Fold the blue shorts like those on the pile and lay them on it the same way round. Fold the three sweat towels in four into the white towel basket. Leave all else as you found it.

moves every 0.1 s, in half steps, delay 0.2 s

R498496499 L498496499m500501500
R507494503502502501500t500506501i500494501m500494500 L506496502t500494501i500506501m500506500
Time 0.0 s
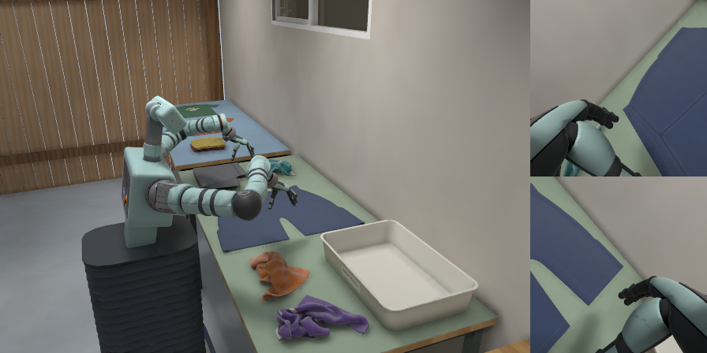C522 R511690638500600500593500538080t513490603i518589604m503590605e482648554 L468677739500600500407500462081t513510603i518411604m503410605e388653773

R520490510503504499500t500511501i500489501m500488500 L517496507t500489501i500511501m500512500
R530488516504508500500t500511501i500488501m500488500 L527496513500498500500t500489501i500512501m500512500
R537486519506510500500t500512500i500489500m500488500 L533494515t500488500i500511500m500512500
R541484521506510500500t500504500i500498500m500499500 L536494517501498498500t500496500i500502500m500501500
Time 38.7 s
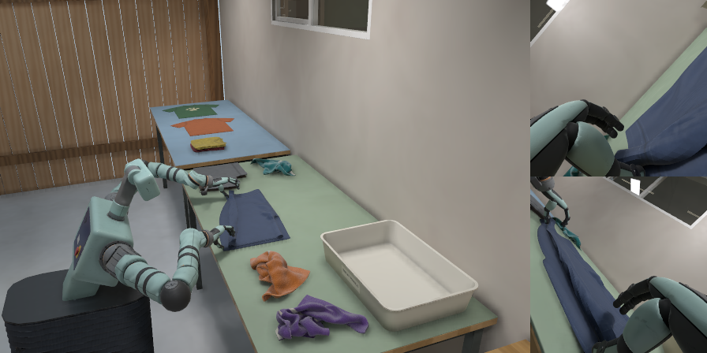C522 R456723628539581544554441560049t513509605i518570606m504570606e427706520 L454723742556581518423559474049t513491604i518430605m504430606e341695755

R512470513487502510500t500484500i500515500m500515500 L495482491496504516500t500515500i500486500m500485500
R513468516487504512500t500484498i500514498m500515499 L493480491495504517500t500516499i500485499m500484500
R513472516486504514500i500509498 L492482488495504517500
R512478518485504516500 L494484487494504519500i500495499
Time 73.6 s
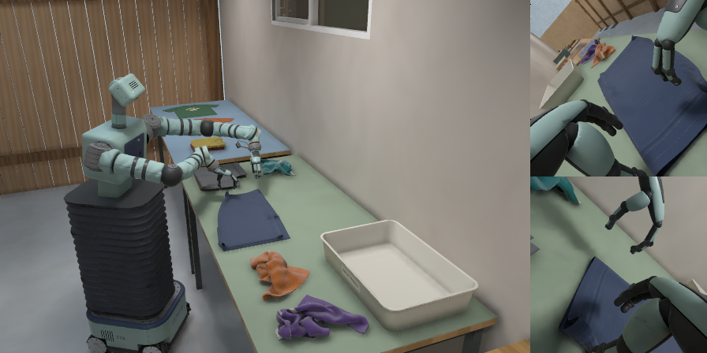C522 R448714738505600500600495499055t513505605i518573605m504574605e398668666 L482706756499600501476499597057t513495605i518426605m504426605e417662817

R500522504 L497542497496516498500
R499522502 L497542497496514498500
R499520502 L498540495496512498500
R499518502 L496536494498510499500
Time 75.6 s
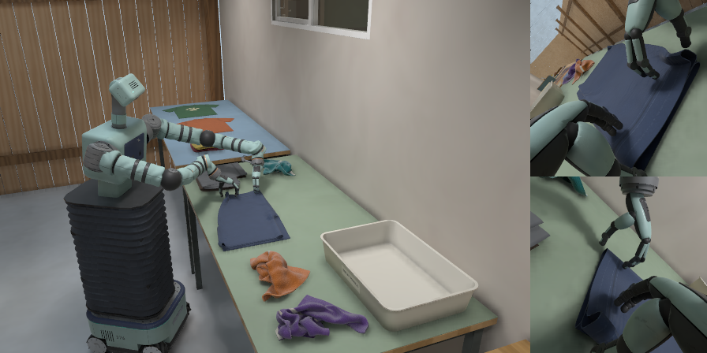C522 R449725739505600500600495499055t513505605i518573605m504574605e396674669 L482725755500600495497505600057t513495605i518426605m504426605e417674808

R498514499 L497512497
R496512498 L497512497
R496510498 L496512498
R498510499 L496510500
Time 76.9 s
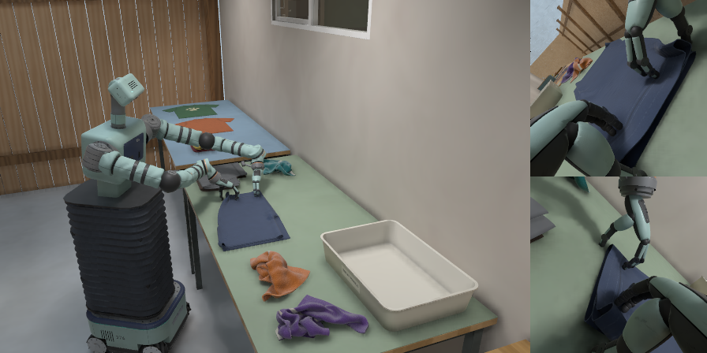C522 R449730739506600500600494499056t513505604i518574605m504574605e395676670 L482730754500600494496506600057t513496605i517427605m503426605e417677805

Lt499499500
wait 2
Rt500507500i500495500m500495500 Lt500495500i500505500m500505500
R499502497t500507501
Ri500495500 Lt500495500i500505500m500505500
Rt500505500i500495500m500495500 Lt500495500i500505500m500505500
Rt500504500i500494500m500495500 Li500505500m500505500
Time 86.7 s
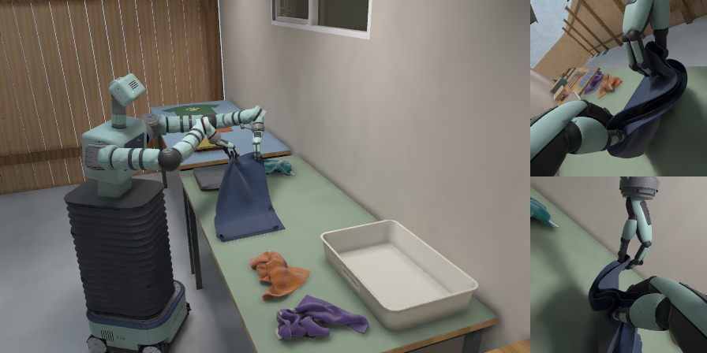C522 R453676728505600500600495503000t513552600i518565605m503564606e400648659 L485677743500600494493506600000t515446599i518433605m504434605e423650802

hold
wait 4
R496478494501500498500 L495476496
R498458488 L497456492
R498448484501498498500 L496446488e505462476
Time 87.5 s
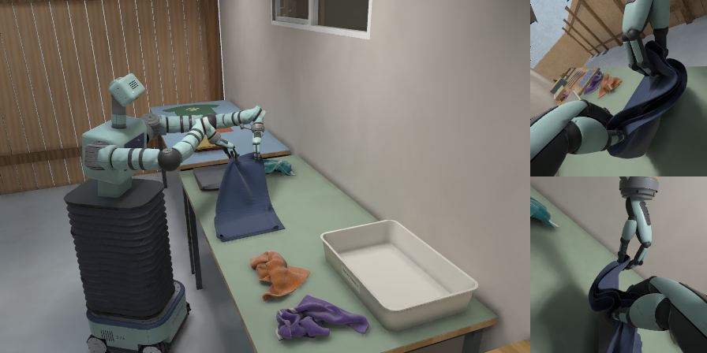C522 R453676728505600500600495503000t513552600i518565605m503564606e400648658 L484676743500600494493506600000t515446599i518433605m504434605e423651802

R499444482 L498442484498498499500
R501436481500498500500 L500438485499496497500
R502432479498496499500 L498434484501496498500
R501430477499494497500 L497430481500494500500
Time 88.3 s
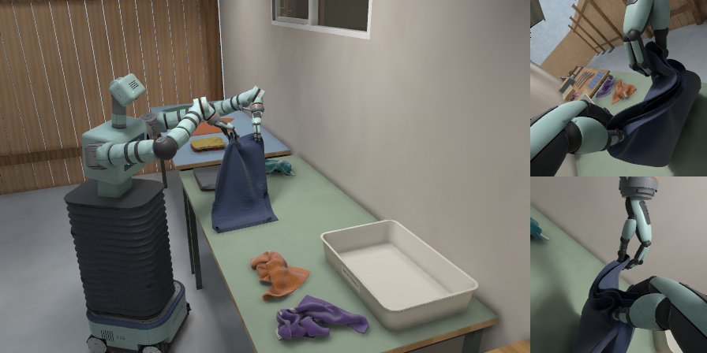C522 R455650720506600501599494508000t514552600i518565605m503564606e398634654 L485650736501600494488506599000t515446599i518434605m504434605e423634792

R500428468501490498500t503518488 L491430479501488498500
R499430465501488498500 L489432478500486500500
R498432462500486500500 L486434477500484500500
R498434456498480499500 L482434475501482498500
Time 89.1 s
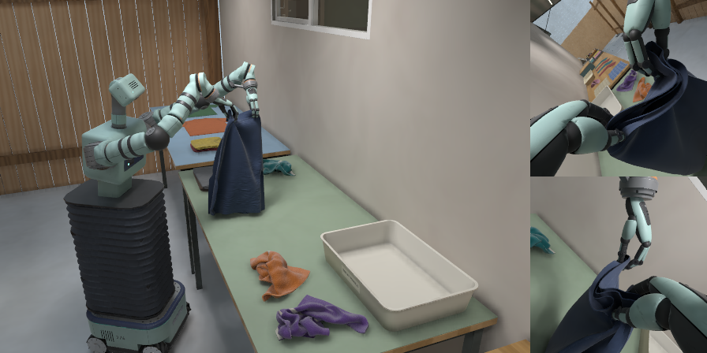C522 R456620702507600503595493532000t514552600i518565605m503563606e393622649 L482621726503600494464506593000t515446599i518434605m504434605e417615777

R499460459498474499500 L471462480498474499500t502484489
R500468463500476500500 L473468482498476499500e490478509
R498472469500478500500 L476472484500478500500e486478498
R498474473499480497500 L476474486500478500500
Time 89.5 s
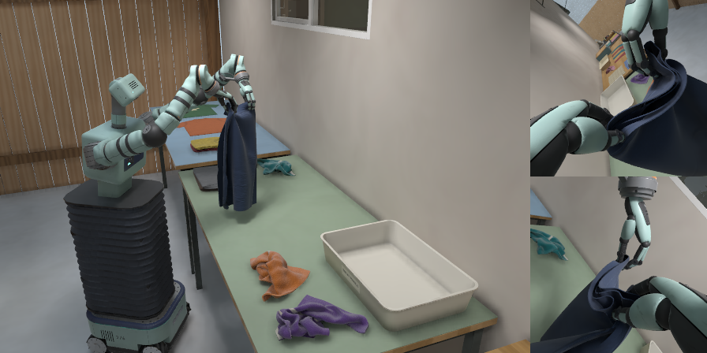C522 R457611692505600504586493551000t514552600i517565605m503563606e392619647 L477611721504600495446506584000t514447599i518434605m504434605e415610779

R498478473499480497500 L476478486500478500500
R499480476500480500500 L477482488498480499500
R499482480500482500500 L477484488498482499500
R498486484498484499500 L480488492500484500500
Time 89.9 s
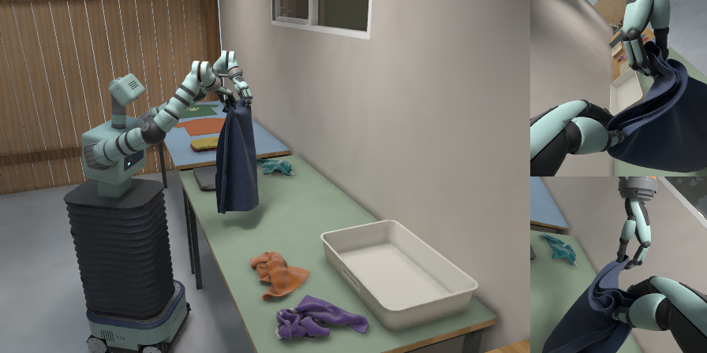C522 R458606686505600505576493565000t514552600i517565605m503563606e391616648 L472607717504600496432506573000t514447600i518434605m504435605e413605780

R497490486498486499500 L481490492500486500500
R496492488500488500500 L483492493500488500500
R496494490500490500500 L484494496500490500500
R496496494498494499500i500480495 L490496498500494500500
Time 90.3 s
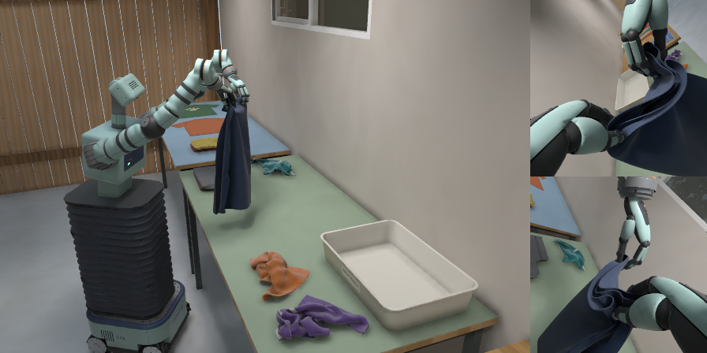C522 R458604682504600505567494574000t515552600i517565605m503563606e390612652 L469605715505600496424506565000t514447600i518435605m504435605e411603781

hold
hold
R495498502501500498500
L495496502
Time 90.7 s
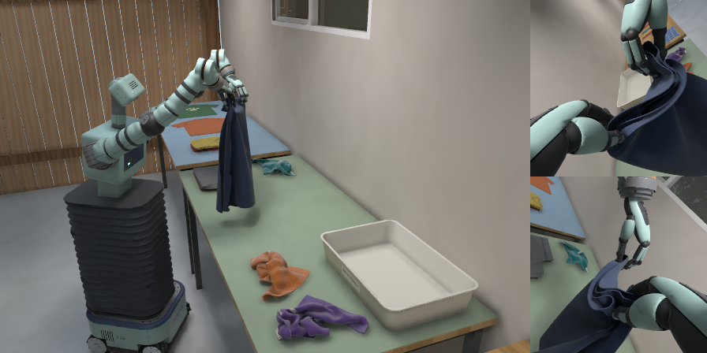C522 R458604681504600505565494576000t515552600i518565605m503563606e389610654 L467605714505600496422506562000t514447600i518435605m504435605e410602781

hold
hold
hold
R493496501 L497496503
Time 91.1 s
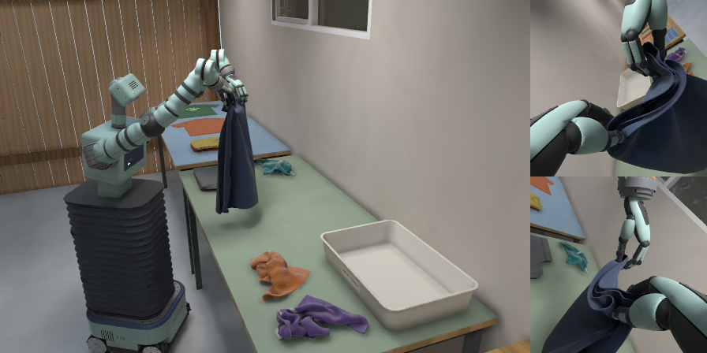C522 R458604681504600505564493576000t515552600i518565605m503563606e390610654 L467604714505600496422506562000t514447600i518435605m504435605e410602781

R492496503
R492498503500500500500
hold
hold
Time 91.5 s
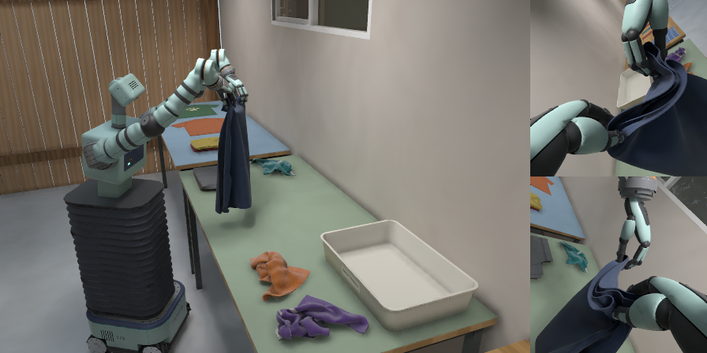C522 R458604681504600505564493576000t515552600i518565605m503563606e390610653 L467604714505600496422506562000t514447600i518435605m504435605e410602781

hold
hold
hold
hold
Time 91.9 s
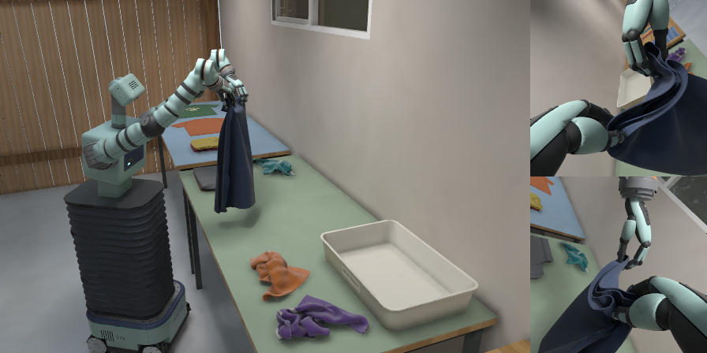C522 R458604681504600505564493576000t515552600i518565605m503563606e390611653 L467604714505600496422506562000t514447600i518435605m504435605e410602781

hold
hold
hold
hold
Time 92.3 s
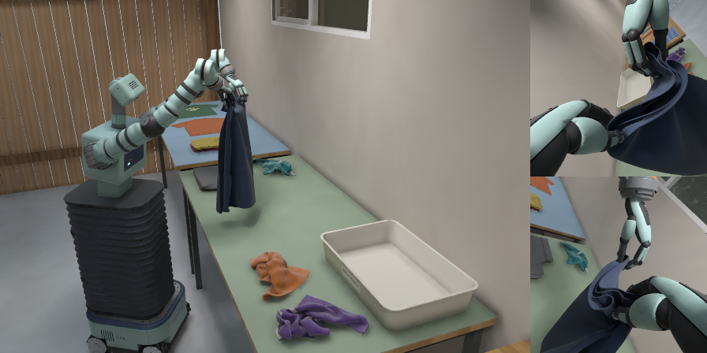C522 R458604681504600505564493576000t515552600i518565605m503563606e390611653 L467604714505600496422506562000t514447600i518435605m504435605e410602781

hold
hold
hold
hold
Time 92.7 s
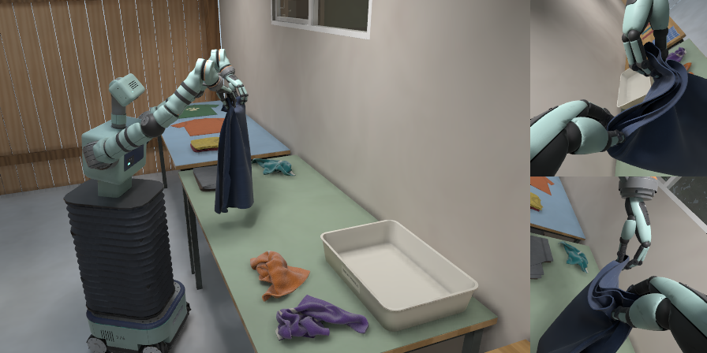C522 R458604681504600505564493576000t515552600i518565605m503563606e390611653 L467604714505600496422506562000t514447600i518435605m504435605e410602781

hold
hold
hold
hold
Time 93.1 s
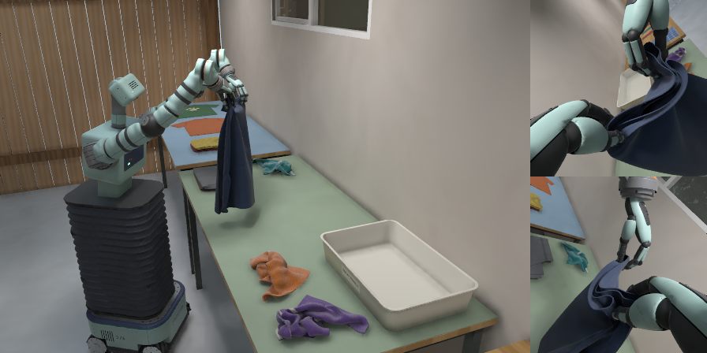C522 R458604681504600505564493576000t515552600i518565605m503563606e390611653 L467604714505600496422506562000t514447600i518435605m504435605e410602781

hold
hold
hold
hold
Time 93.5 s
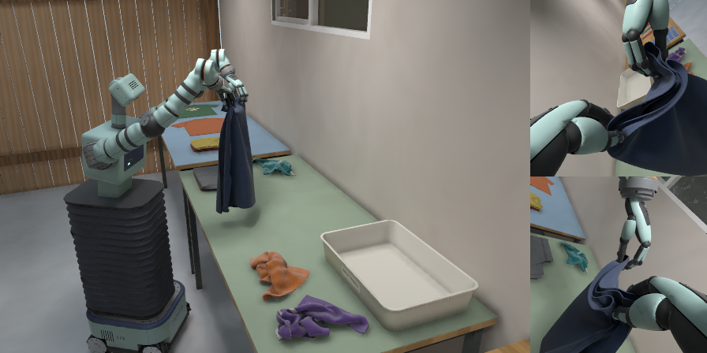C522 R458604681504600505564493576000t515552600i518565605m503563606e390611653 L467604714505600496422506562000t514447600i518435605m504435605e410602781

hold
hold
hold
hold
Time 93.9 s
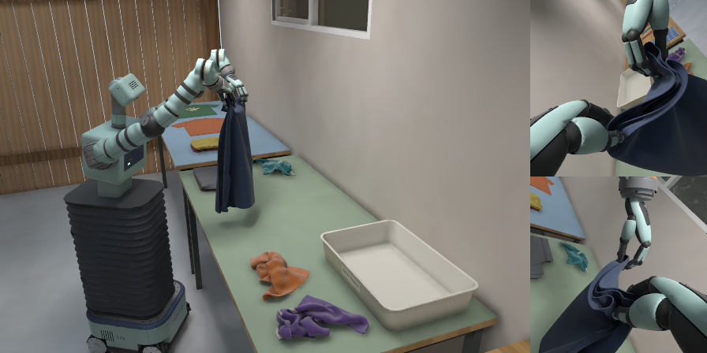C522 R458604681504600505564493576000t515552600i518565605m503563606e390611653 L467604714505600496422506562000t514447600i518435605m504435605e410602781

hold
hold
hold
hold
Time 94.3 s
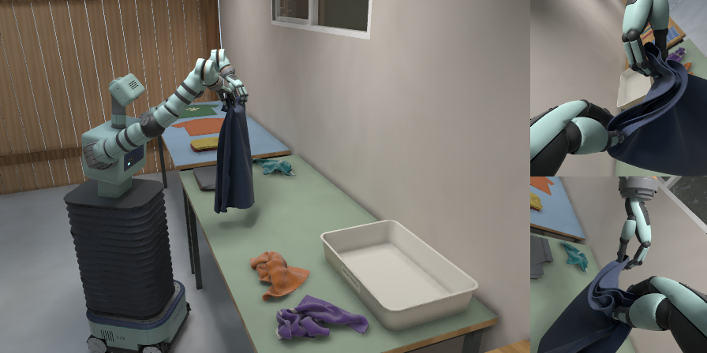C522 R458604681504600505564493576000t515552600i518565605m503563606e390611653 L467604714505600496422506562000t514447600i518435605m504435605e410602781

hold
hold
hold
hold
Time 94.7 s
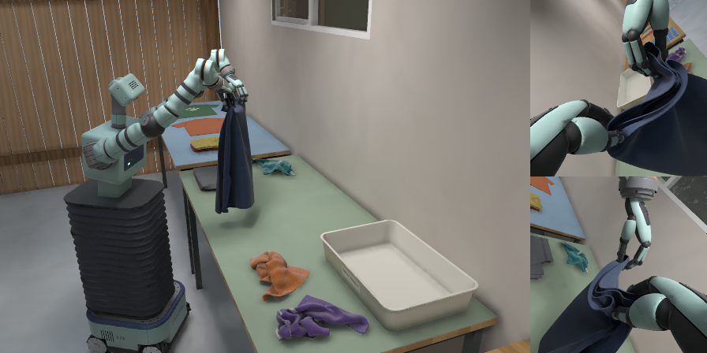C522 R458604681504600505564493576000t515552600i518565605m503563606e390611653 L467604714505600496422506562000t514447600i518435605m504435605e410602781

hold
hold
B500502506
B500505517
B500508529
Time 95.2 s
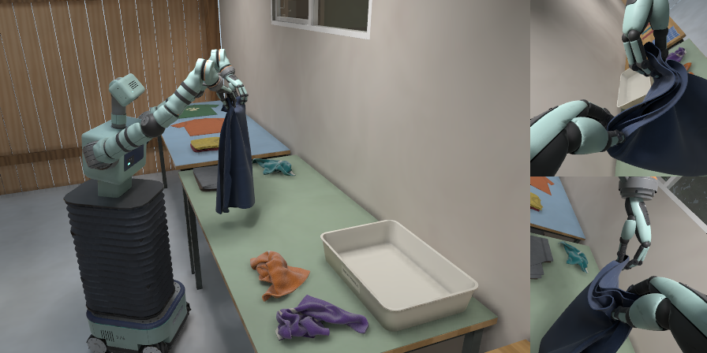C522 R458604682504600505564493576000t515552600i518565605m503563606e390611653 L467604715505600496422506562000t514447600i518435605m504435605e410602781

B499510540
B499512550
B499514559
L494496504 B499516566
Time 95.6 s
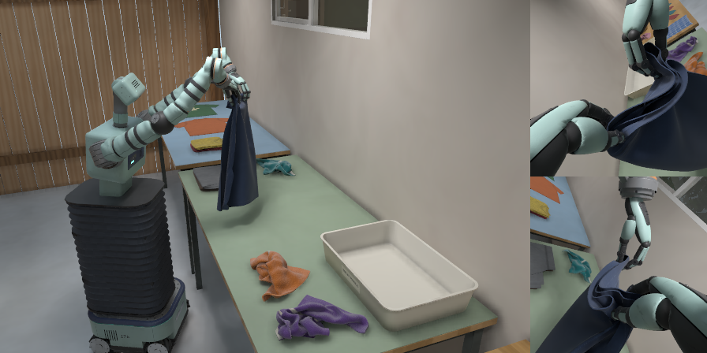C522 R463604700503600506556493582000t515552600i518565605m503563606e397611663 L469605733505600497416506554000t514447600i518435605m504435605e406602792

Li499521495 B498517571
Rm500489496 B498518574
B499518575
B499518574
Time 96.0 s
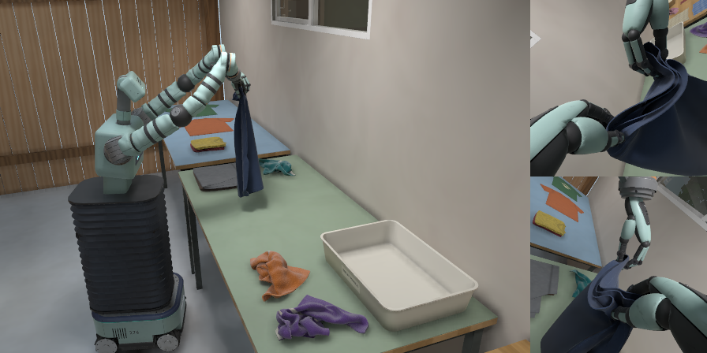C522 R467604738502600506538493592000t515552600i518565605m503563606e409611687 L466605773506600498406506535000t514447600i518435605m504435605e393602815

B498517572
B498516566
B499514559
B499512551
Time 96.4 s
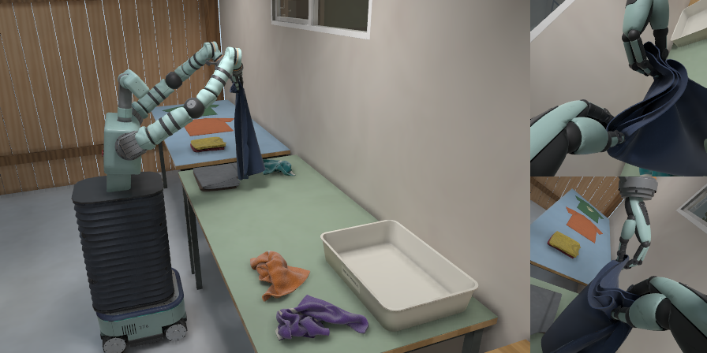C522 R463604780501600506516494599000t515552600i518565605m503562605e418611717 L453605814506600499401506513000t513447600i518435605m504435605e373602838

B499510541
B500508530
B500505518
B500501507
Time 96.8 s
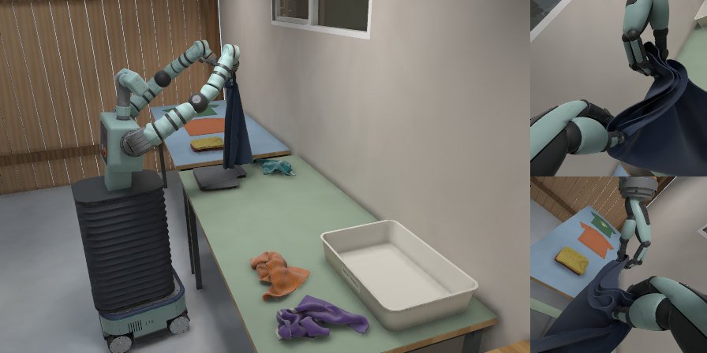C522 R454604806500600506501494600000t516552600i518565605m503562605e420611739 L440604838506600500400506498000t513447600i518435605m504435605e355602851

hold
hold
hold
R494496500
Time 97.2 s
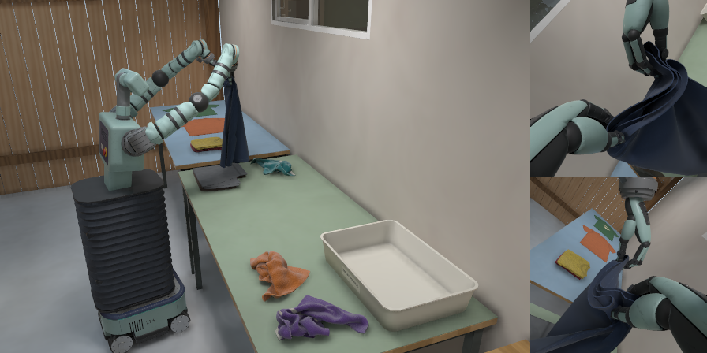C522 R453604809500600507499493600000t516552600i518565605m503562605e420611743 L438604841506600500400506496000t513447600i518435605m504435605e352602854

hold
hold
hold
hold
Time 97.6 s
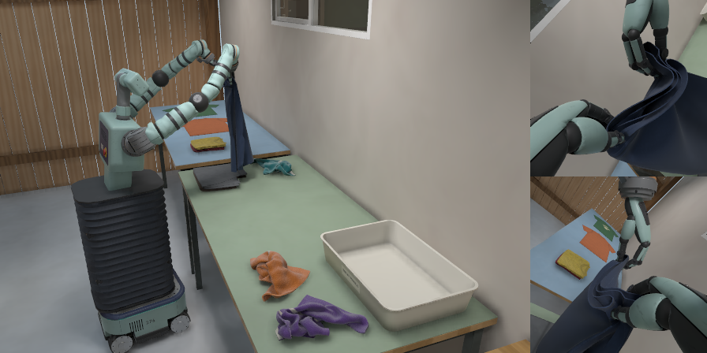C522 R453604809500600507499493600000t516552600i518565605m503562605e420611743 L438604841506600500400506496000t513447600i518435605m504435605e352602854

hold
hold
hold
hold
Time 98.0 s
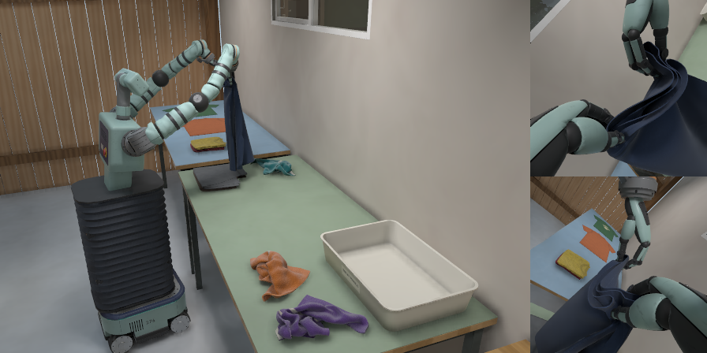C522 R453604809500600507499493600000t516552600i518565605m503562605e420611743 L438604840506600500400506496000t513447600i518435605m504435605e352602854

hold
hold
hold
hold
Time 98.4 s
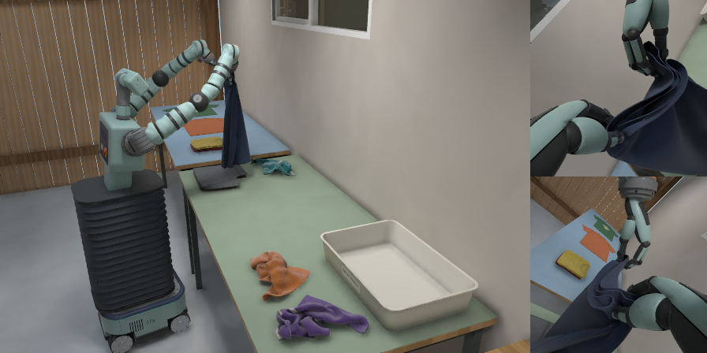C522 R453604809500600507499493600000t516552600i518565605m503562605e420611743 L438604840506600500400506496000t513447600i518435605m504435605e352602854

hold
hold
hold
hold
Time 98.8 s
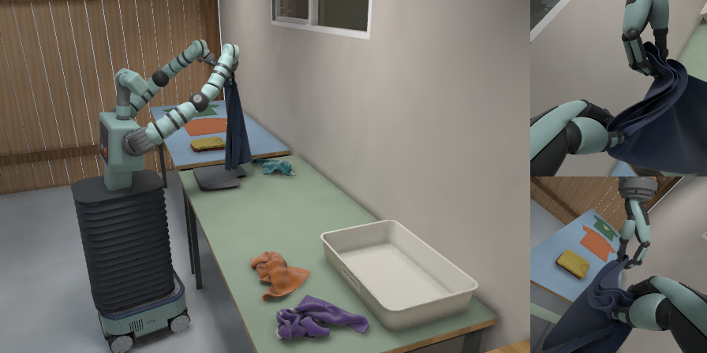C522 R453604809500600507499493600000t516552600i518565605m503562605e420611743 L438604840506600500400506496000t513447600i518435605m504435605e352602854

hold
hold
hold
hold
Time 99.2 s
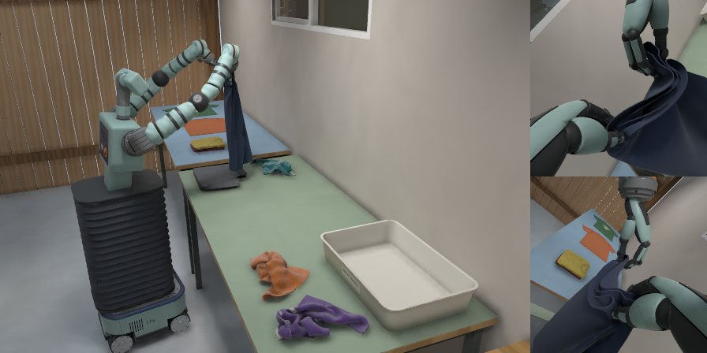C522 R453604809500600507499493600000t516552600i518565605m503562605e420611743 L438604840506600500400506496000t513447600i518435605m504435605e352602854

hold
hold
hold
hold
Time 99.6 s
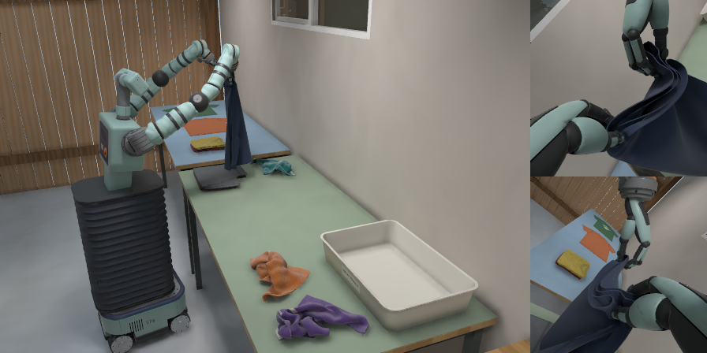C522 R453604809500600507499493600000t516552600i518565605m503562605e420611743 L438604840506600500400506496000t513447600i518435605m504435605e352602854

hold
hold
hold
hold
